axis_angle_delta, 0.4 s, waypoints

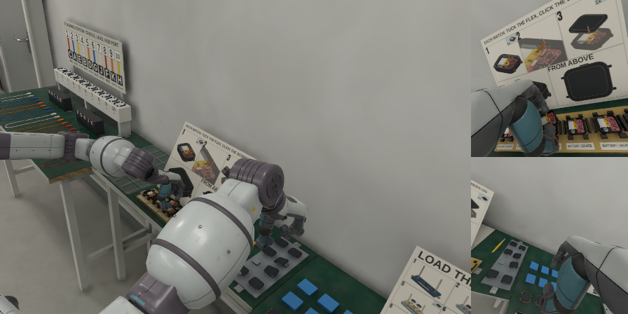R 787 -514 278, -1 1 -100, 100 0 -1, 22, tips 24 29 133, 25 87 135, 8 55 93. L 748 13 53, 8 -12 -99, -85 -52 -1, 17, tips 24 -32 134, 26 -83 136, 9 -56 79. Base. Camera 302 -979 868, 51 71 -49, 83 -55 8

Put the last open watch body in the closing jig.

right position: 0.0 0.0 0.0; rotation: 0.94 -0.33 0.09 0.1; gripper: 2.2; thumb: 0.0 0.0 0.0; index: 0.0 0.0 0.0; middle: 0.0 -0.1 0.0
left position: 2.8 -14.5 0.0; rotation: -0.06 -0.06 -1.00 11.3; gripper: 0.2; thumb: 0.0 -0.7 -0.2; index: 0.1 0.8 -0.3; middle: 0.0 0.0 0.0
base: 0.0 0.0 0.0
